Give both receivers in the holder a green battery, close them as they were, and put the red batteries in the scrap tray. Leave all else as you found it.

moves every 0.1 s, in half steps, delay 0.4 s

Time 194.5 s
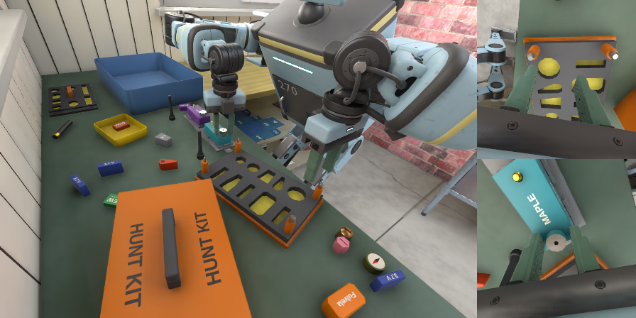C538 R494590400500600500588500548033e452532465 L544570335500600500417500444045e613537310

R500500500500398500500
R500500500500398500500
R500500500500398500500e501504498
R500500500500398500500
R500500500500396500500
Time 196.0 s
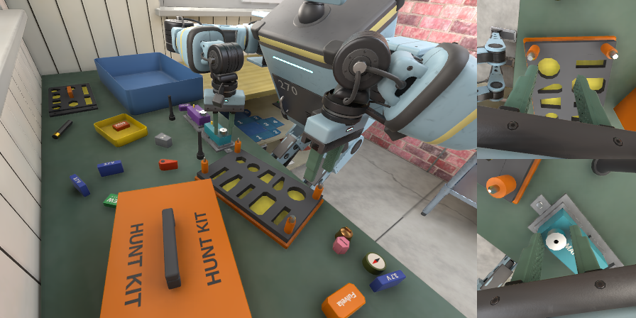C538 R494590400500600501404501472033e452536465 L544570335500600500417500444045e613537310

R500500500500500500485
hold
hold
hold
R500500500500524500500
R500500500500566500495e500494500
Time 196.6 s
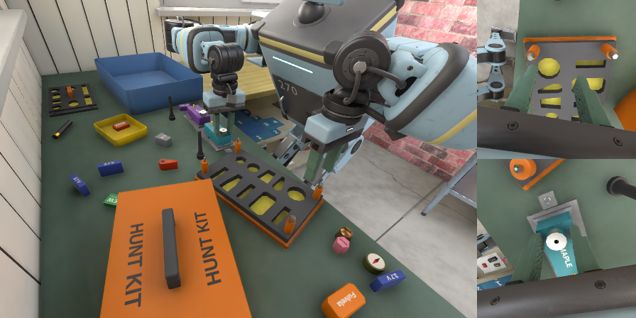C538 R494590400500600500411501455026e452536465 L544570335500600500417500444045e613537310

R500500500500594500500
R500500500500602500500
R500500500500604500500e499496502
R500500500500604500500
R500500500500602500500e499494502
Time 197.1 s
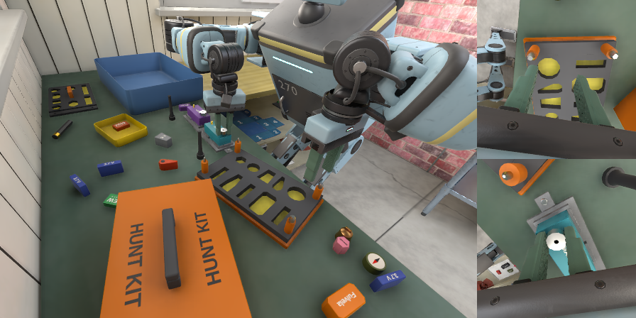C538 R494590400500600501401501486021e452536465 L544570335500600500417500444045e613537310

R500500500500602500500
R500500500500604500500
R500500500500604500500e499492502
R500500500500604500500
R500500500499604502500
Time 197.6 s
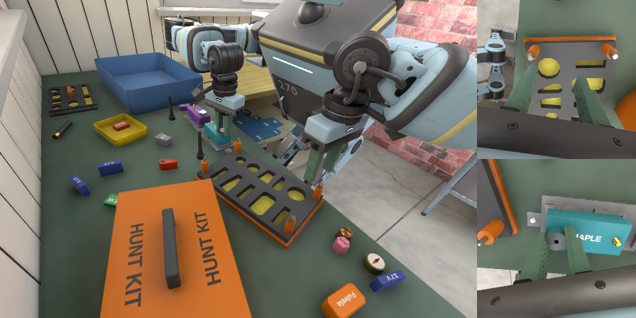C538 R494590400501600500434500575021e452535465 L544570335500600500417500444045e613537310

R498500499500604500500e503490497
R498500499500602500500
R500500500500602500500
R500502500502604501500
R500500500502604501500e500490500
